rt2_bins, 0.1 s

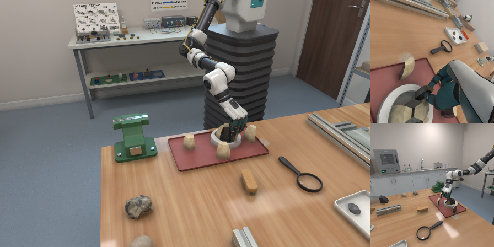R 453 -432 79, 0 0 -100, 94 35 0, 4, tips 16 34 124, 16 61 125, 6 45 63, -10 42 56, -22 42 50. Base. Camera 1084 -1055 660, -72 44 -54, 52 85 -2

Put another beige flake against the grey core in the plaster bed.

0 127 128 129 124 139 128 237 128 127 128 128 130 128 128 128 128 128 128 128 128 128 128 128 128 128
